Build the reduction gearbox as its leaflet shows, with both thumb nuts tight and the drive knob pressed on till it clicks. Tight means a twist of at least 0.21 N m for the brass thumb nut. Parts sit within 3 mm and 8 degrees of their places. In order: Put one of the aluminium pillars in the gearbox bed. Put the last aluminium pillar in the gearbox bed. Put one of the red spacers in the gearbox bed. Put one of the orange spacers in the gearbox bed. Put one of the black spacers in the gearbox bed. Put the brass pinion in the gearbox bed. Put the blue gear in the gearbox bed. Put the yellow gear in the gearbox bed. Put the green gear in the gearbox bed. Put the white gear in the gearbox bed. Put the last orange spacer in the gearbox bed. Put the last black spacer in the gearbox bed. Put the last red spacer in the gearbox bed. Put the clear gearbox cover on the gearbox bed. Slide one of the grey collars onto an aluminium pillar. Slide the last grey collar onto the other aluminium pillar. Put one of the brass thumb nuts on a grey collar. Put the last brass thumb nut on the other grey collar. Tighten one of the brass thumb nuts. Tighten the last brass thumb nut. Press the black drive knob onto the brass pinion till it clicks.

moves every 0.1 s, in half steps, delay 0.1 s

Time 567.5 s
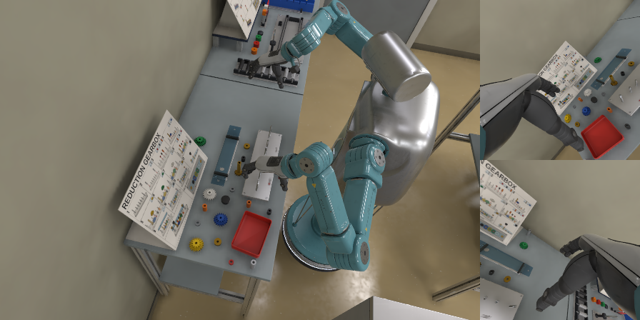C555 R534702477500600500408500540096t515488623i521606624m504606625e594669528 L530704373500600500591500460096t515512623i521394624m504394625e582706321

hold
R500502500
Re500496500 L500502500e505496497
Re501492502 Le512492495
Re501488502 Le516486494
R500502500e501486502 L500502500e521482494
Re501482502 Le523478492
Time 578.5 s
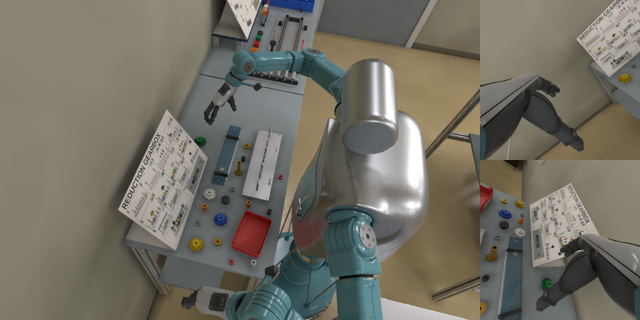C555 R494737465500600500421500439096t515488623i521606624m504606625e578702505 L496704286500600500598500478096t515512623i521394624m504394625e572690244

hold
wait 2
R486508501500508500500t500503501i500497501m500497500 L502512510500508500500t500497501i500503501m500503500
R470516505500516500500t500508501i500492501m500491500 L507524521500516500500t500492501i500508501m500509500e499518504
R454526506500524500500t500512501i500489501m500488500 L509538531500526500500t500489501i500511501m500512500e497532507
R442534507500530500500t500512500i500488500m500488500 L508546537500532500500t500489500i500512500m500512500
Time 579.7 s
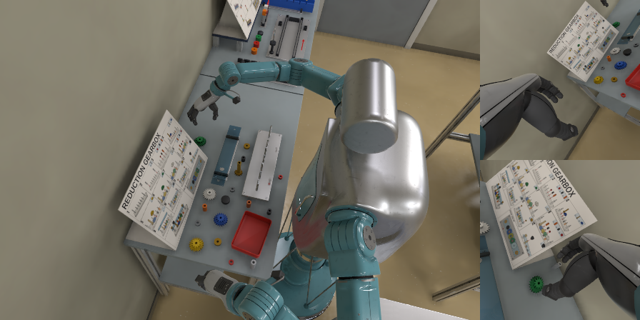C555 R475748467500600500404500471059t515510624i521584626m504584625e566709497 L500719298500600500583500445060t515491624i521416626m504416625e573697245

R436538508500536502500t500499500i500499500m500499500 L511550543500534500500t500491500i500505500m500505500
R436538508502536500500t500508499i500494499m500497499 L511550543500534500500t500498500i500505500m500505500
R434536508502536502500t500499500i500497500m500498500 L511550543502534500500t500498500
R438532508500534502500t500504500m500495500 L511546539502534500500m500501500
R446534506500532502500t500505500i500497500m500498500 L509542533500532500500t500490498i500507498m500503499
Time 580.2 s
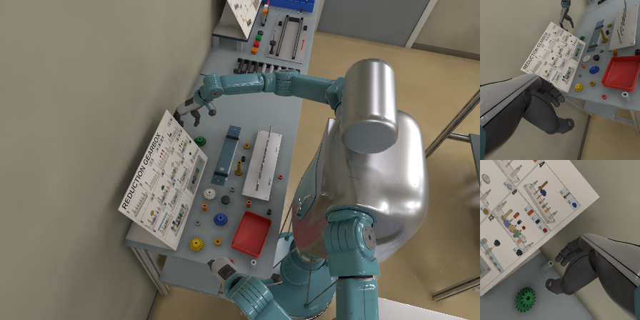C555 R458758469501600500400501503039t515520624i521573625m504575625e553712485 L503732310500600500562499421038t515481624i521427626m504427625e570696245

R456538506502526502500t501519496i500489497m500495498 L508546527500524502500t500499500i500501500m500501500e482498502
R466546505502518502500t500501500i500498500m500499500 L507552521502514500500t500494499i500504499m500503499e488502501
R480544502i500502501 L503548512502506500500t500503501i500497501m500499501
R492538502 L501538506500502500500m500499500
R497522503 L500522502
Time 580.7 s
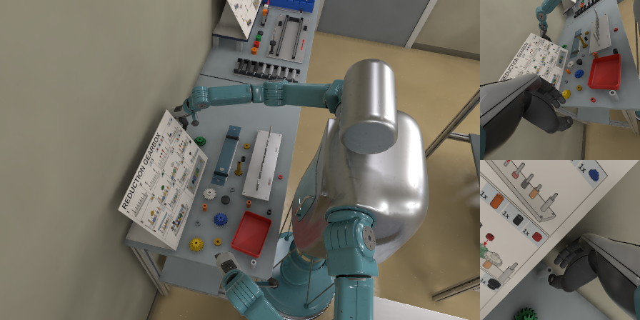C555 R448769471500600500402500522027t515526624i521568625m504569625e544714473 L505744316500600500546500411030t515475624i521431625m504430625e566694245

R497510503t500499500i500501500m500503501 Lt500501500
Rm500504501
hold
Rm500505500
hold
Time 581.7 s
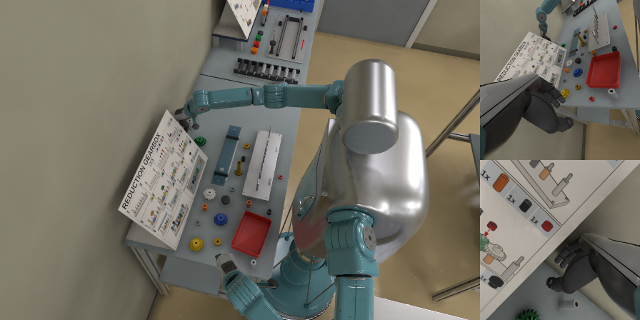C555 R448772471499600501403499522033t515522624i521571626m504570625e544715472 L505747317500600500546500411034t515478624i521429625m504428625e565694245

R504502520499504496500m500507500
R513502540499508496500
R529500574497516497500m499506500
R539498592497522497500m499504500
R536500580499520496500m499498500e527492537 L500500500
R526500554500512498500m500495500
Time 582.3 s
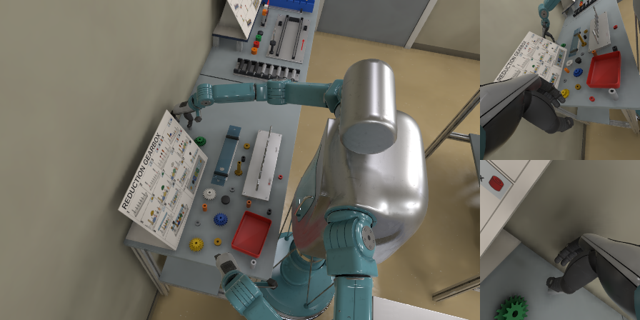C555 R453772484500600500406501533036t515523624i521571626m504577625e549715479 L505747317500600500546500411034t515478624i521429625m504428625e565694245

R512498526500506500500
hold
R500500502
Rm500499500
hold
hold
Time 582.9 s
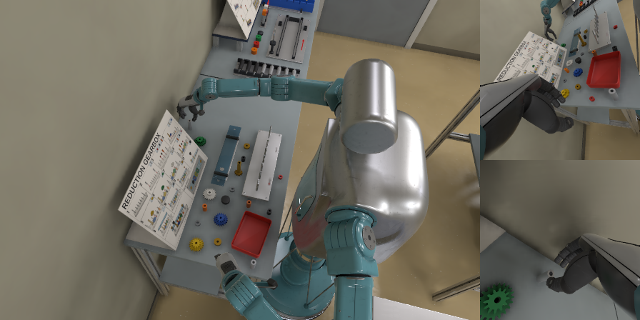C555 R457772491501600500408501538034t515522624i521571626m504572625e551715482 L505747317500600500546500411034t515478624i521429625m504428625e565693245

R502516500t500504500i500494500m500495500
R504532499500500502500
R504538499t500504500i500494500m500495500
R502532500t500504500i500494500m500495500
R500522500i500494500m500495500
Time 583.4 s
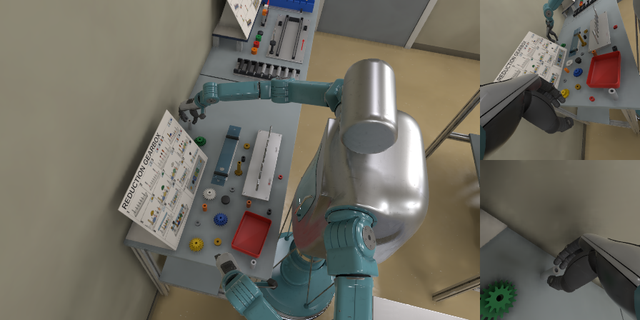C555 R458778491500600500408500538024t515526624i521565626m504566625e552717481 L505747317500600500546500411034t515478624i521429625m504428625e565693245

R500510500t500503500i500494500m500495500
R500504500t500504500i500493500m500495500
Ri500493500m500495500
Rt500504500i500493499m500495500
Rt500499500i500498499m500494500
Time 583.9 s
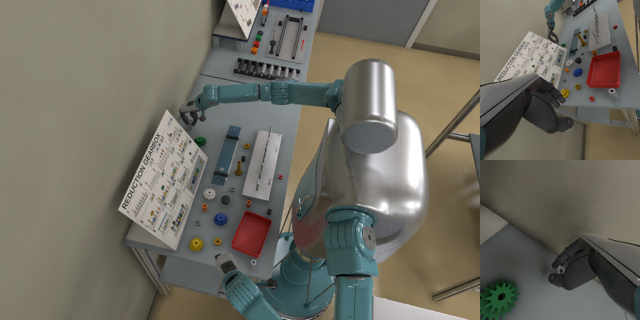C555 R458780491500600500408500538012t515530624i521556626m504559626e551717480 L505747317500600500546500411034t515478624i521429625m504428625e565693245

Rm500497500
Rt500505499i500495499m500499499
Rt500509498i500494499
R500498500
R500482500t501508498i499494498m501498499
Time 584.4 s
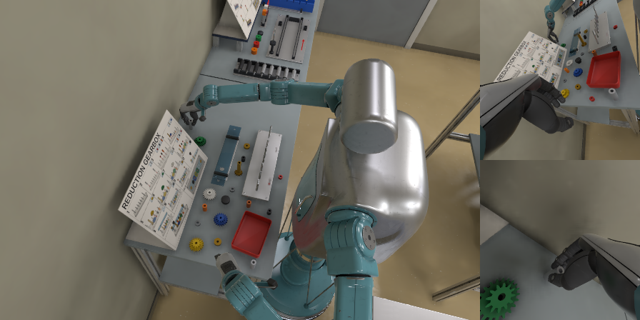C555 R458780491500600500408500538010t515531624i522554626m504557626e551717480 L505747317500600500546500411034t515478624i521429625m504428625e565693245

R501464496m501497499
R512450479500498500500
R525446457500494500500
R539458436500488500500
R545474418500484498500t501509498i499494498
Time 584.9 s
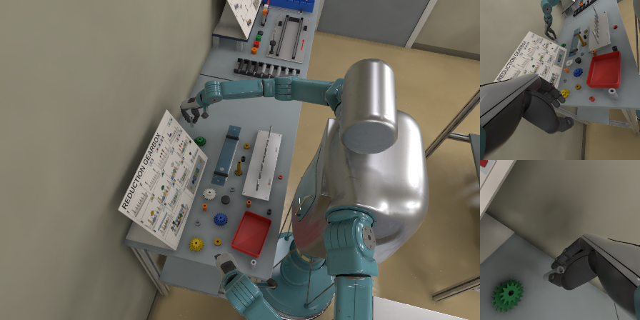C555 R461769485499600500407499536010t515531624i521554626m504557626e555716485 L505747317500600500546500411034t515478624i521429625m504428625e565693245

R550484409500482498500i499493498m500496499e529506520
R553486404500482498500t501510497m500496498
R555486404500482498500t501510498
R555486404500482498500
R553484404498484498500
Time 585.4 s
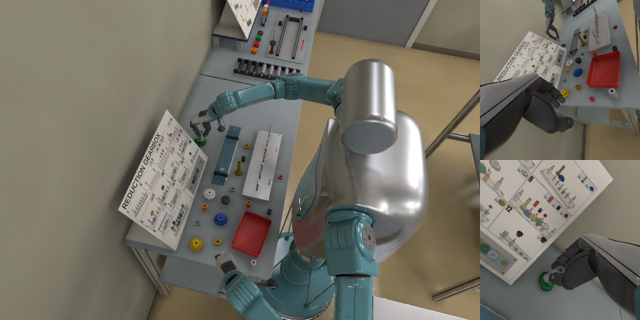C555 R474764461500600501402500521009t515531624i521554626m504557626e563719489 L505747317500600500546500411034t515478624i521429625m504428625e565694245

R552486402498484498500
R552486402500482500500
R555486404500482498500t502508498m500497499
R553484406500484498500i500494498
R553484404500484498500t501507498e482510475
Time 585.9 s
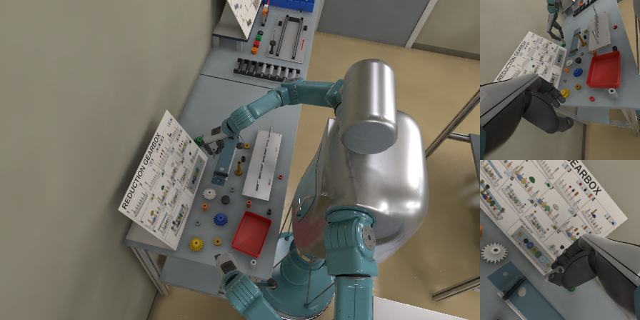C555 R488760435500600500400500505009t515531625i521554626m504557626e564723487 L505747317500600500546500411034t515478624i521429625m504428625e565694245

R551484405500482500500t501508498
R551484405500482500500t501509497i499493497
R553486404500484498500t501510497
R553484406500484498500
R551484409500482500500t501509498
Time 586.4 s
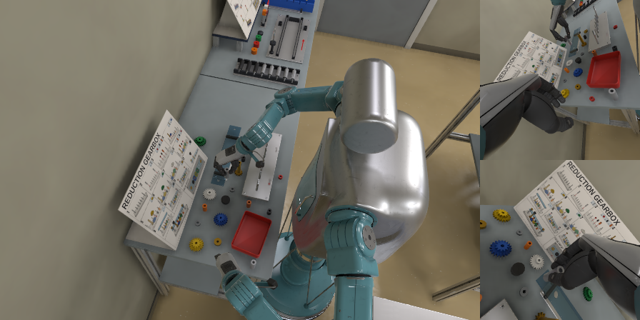C555 R502756410500600500400500490009t516531624i522553626m504557626e558727477 L505747317500600500546500411034t515478624i521429625m504428625e565693245

R548484412500484500500
R538488430500488498500
R525492454500492498500t501510497e481502469
R512496479
R505498493500498500500
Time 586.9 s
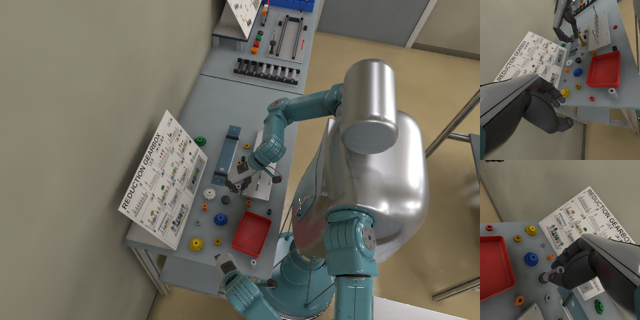C555 R511753392500600500402500479009t516531624i522553626m504557626e552730465 L505747316500600500546500411034t515478624i521429625m504428625e565693245

hold
hold
B500499500
B499494500
B497486500
R501500504 B496476500
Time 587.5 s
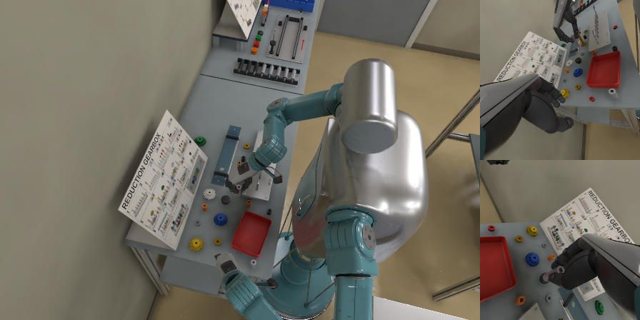C555 R512753392500600500402500479009t516531624i522554626m504557626e552730465 L505747317500600500546500411034t515478624i521429625m504428625e565693246

B494466500
R501500504498500500500 B492457500
B491449500
B490443500
B490439500
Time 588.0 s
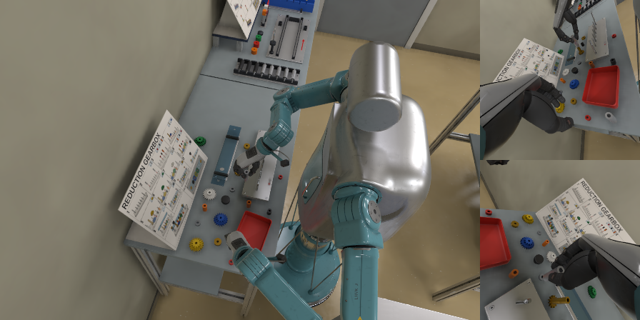C555 R520753411500600500402500479009t516531624i522554626m504557626e560730484 L513747336500600500546500411034t515478624i521429625m504428625e573693264

B489436500
B488434500
B488434499
B489436499
B490439500
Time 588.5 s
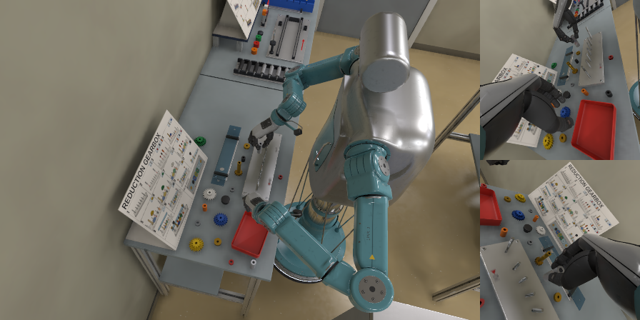C555 R534753445500600500402500479009t516531624i522554626m504557626e574730517 L527747369500600500546500411034t515478624i521429625m504428625e587693297

B490444500
B491450500
R500500498 B493457500
Rm500496498 B494465500
B496475500
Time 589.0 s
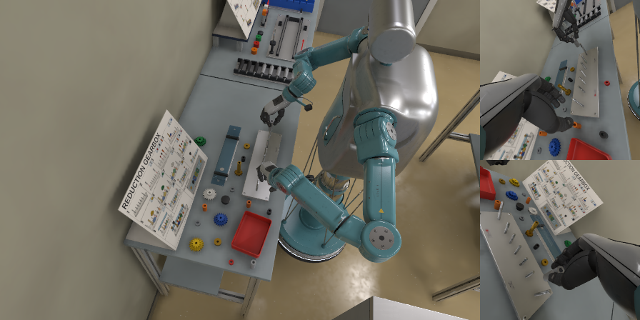C555 R545753473500600499402500479009t516531624i522554626m504557626e585730545 L538747397500600500546500411034t515478624i521429625m504428625e598693325

B497485500
hold
hold
hold
hold
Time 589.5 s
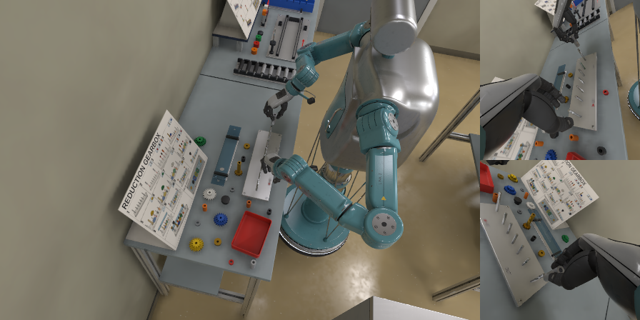C555 R548753479500600500402500479009t516531624i522554626m504557625e588730552 L541747404500600500546500411034t515478624i521429625m504428625e601693332

hold
R496506499496500499500
R491512498493500497500
R492512500494500499500
R498508500
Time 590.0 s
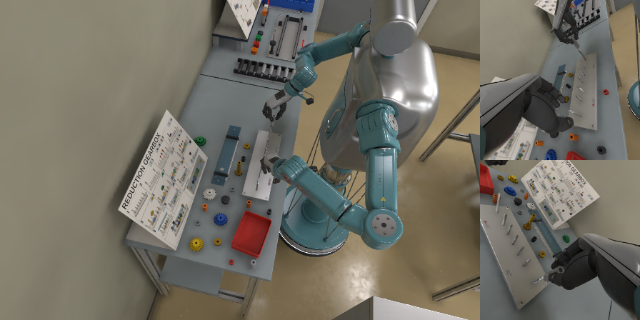C555 R547754479501600497402501479009t516531624i522554626m504557625e589731552 L541747404500600500546500411034t515478624i521429625m504428625e601693332

R500508500
R500508498
R500508500
R500510500
hold
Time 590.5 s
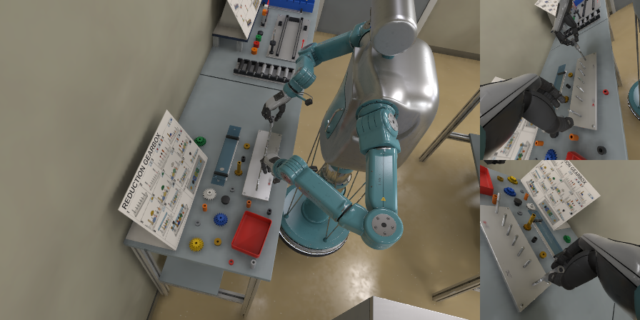C555 R547756479500600496402500479009t516531624i522553626m504556625e590731553 L541747404500600500546500411034t515478624i521429625m504428625e601693332

hold
hold
R502498502
R501490504
R500492502
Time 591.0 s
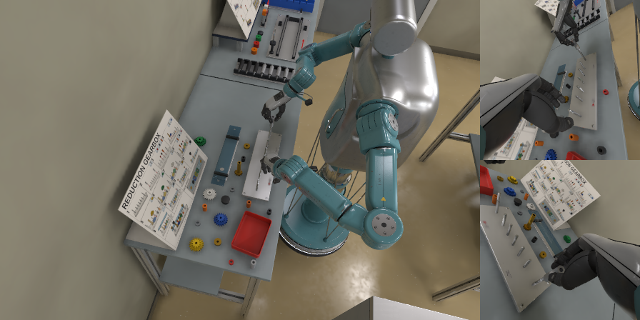C555 R547756479501600496402500479009t516531624i522553626m504556625e590731553 L541747404500600500546500411034t515478624i521429625m504428625e601693332

R500496500t500508498i499495498m501497499
hold
hold
Rt500507498
hold
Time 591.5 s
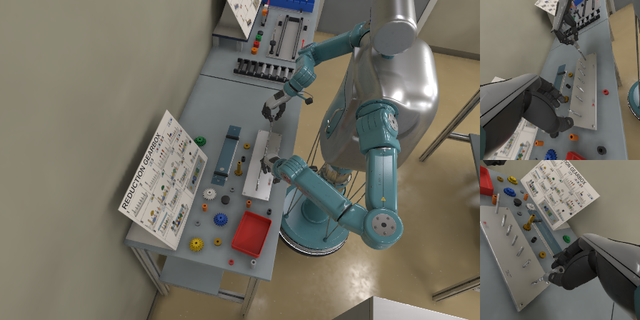C555 R547755479501600496402500479009t516531624i521554626m504557626e590731553 L541747404500600500546500411034t515478624i521429625m504428625e601693332

R500500498
R497500497502500502500i499495499m500497499
R497502497504500501500
R500504498
R500506498
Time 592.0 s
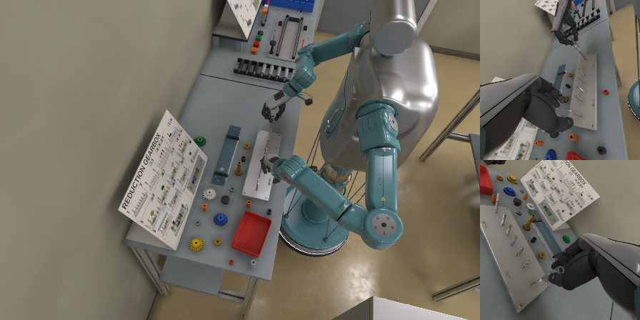C555 R546755479500600497402500479010t515531624i521554626m504557626e589731552 L541747404500600500546500411034t515478624i521429625m504428625e601693332

R500508500
R500508500
R500510500
R500512500t501509498i500494498m500497498
hold
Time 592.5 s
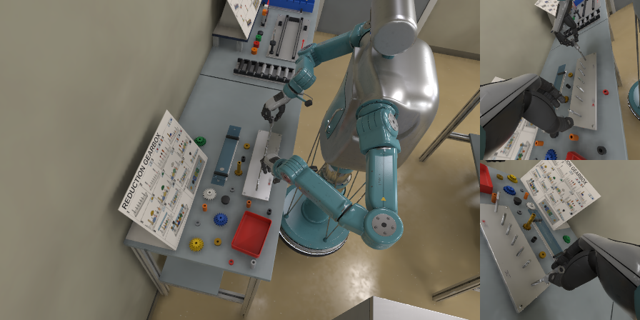C555 R546756478500600498402499479009t515531624i521553626m504557626e590731552 L541747404500600500546500411034t515478624i521429625m504428625e601693332

Rt501510498i500494497
hold
Ri499495498
R500502502
R500494500
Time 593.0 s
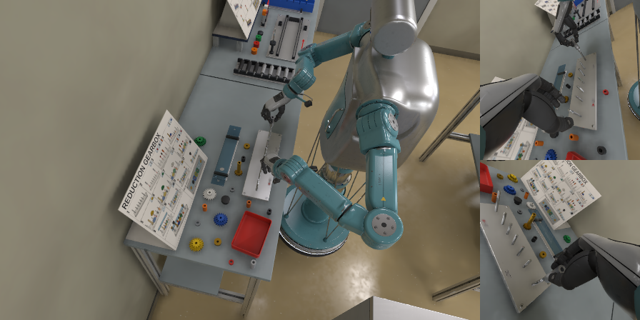C555 R546757478500600498402499479009t515531624i522553626m504557625e590732552 L541747404500600500546500411034t515478624i521429625m504428625e601693332

R500490500
R500492498t500508498
Rt500507498i500495498
hold
hold
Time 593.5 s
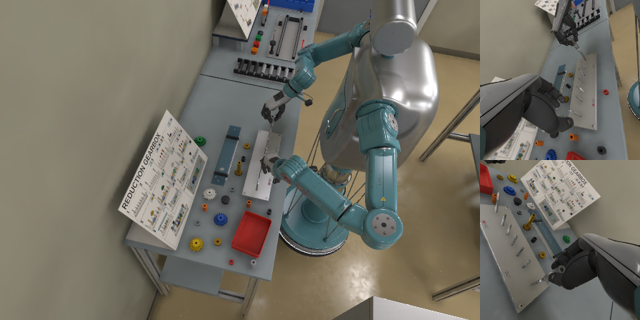C555 R546755478500600498402500479009t515531624i521553626m504557625e589731551 L541747404500600500546500411034t515478624i521429625m504428625e601693332

hold
hold
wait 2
R500502500499500504500
R502504500499500506500
R502506502
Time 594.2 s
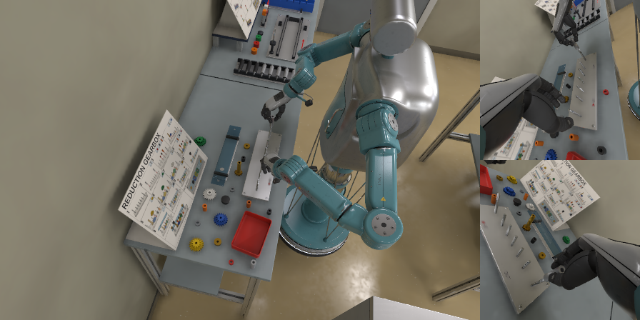C555 R546755478498600497402498479009t515531624i522553626m504557625e589731552 L541747404500600500546500411034t515478624i521429625m504428625e601693332

R500506500
R500506500
R500508500
R500508500
R500508500
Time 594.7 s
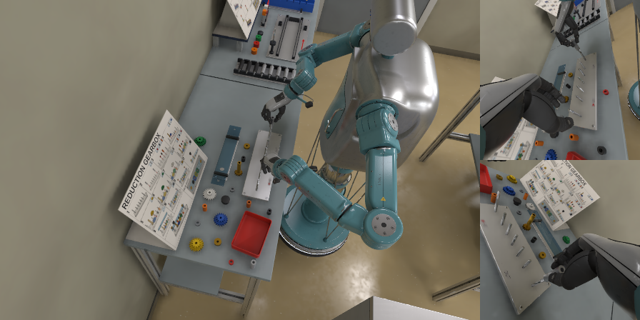C555 R546757478498600497402497479009t515531624i522553626m504557625e591732552 L541747404500600500546500411034t515478624i521429625m504428625e601693332

hold
hold
hold
R500514502
R500530502
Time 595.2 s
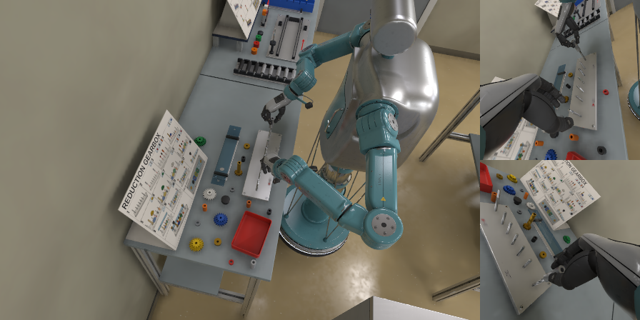C555 R546758478497600497402497479009t515531624i522553626m504557625e591733552 L541747404500600500546500411034t515478624i521429625m504428625e601693332

R500548500
R500560500498500502500e522514507
R500564500e523514509
R500560502e522514505
R500544500e517510502
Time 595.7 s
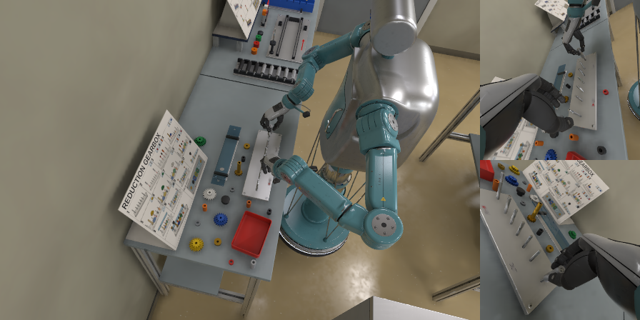C555 R547772478497600497402496479009t515531624i522553626m504557625e596736554 L541747404500600500546500411034t515478624i521429625m504428625e601693332

R500526500
R500512500
hold
Rt501509498m500498500
hold
Rt501507498i499496499 L500502498
Rt500502499i500499499m500499499 L497506484500498500500
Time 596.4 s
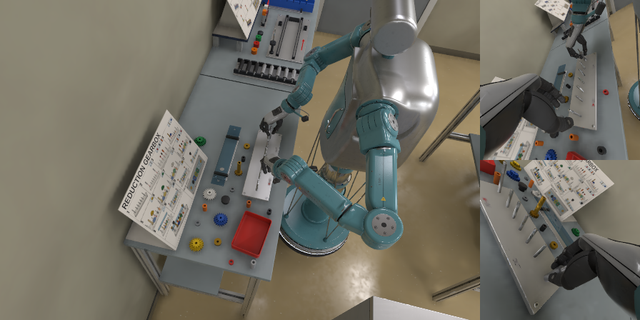C555 R547777478496600497402496479009t515531624i522553626m504557625e598737554 L541747404500600500546500411034t515478624i521429625m504428625e601693332

R500502500500502500500t500499500i500501500m500500499 L493512467500494500500
Rt500498500m500501499 L487520441500488500500
R500500500t500498500i500502500m500502500 L484528418500484500500
R500498500t500498500i500503500m500503500 L481534406500484500500e550544511
R500494500t500495500i500508500m500507500 L480534402500482500500e540540514
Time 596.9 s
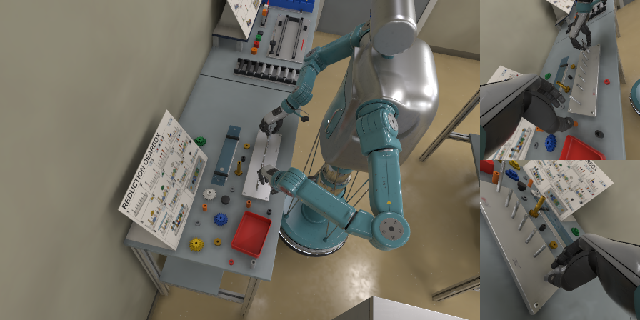C555 R547777478496600497402496480013t515529624i522555626m504558625e598737553 L538751392500600500552500415034t515478624i521429626m504428625e609699333

R500482500t500490500i500516500m500512500 L478534402498482500500
R500464502t500493500 L478534402498482500500
R503442512t500497500i499510500 L480536402498482500500
R505428521500498500500t500501500 L480536402500482500500
R507442531502488500500 L480534402498482500500
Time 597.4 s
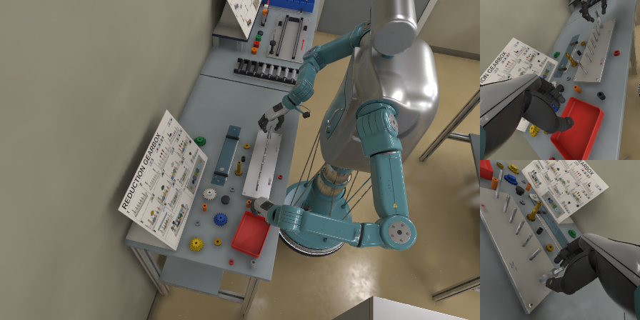C555 R547770479496600497402496480035t515521624i522570626m504570625e597736554 L533761366500600500565500424034t515478624i521429626m504428625e616706335

R508468537502476500500 L478534402498482500500e485500499
R510486547502470500500 L479534404498482500500
R513490557502466500500 L480532410498484500500
R516494564502464498500e535448582 L484524430498488500500
R516496570502464498500e541440581 L490516453498492500500
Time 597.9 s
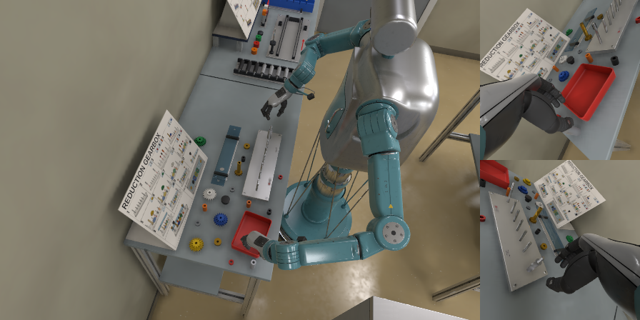C555 R549761490497600498409496460034t515522624i521572626m504571625e600727569 L527770341500600501576500436034t515478624i521429626m504428625e612708336

R516496572502464498500 L495508479
R518494570502464498500 L499502494500498500500
R518494570502466498500
R516494570502466500500
R516496572502464500500 L500500500
